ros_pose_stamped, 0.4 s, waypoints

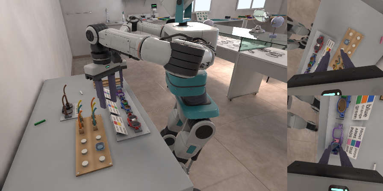R 439 -110 51, -1 0 -100, 96 28 -1, 34. L 434 319 186, 0 0 -100, 63 77 0, 46. Base. Camera 318 915 534, -4 -88 -48, -100 6 -3
right_pose: {position: {x: 0.4387, y: -0.1096, z: 0.0507}, orientation: {x: -0.600, y: -0.800, z: 0.001, w: 0.004}}
right_gripper: {position: 0.0344}
left_pose: {position: {x: 0.4339, y: 0.3192, z: 0.1856}, orientation: {x: 0.337, y: 0.941, z: -0.002, w: 0.000}}
left_gripper: {position: 0.0456}
base: {forward: 0.0000, left: 0.0000, turn_left: 0.000}

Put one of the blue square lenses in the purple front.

right_pose: {position: {x: 0.4390, y: -0.1106, z: 0.0402}, orientation: {x: -0.600, y: -0.800, z: 0.001, w: 0.005}}
right_gripper: {position: 0.0334}
left_pose: {position: {x: 0.4339, y: 0.3191, z: 0.1856}, orientation: {x: 0.337, y: 0.941, z: -0.002, w: 0.000}}
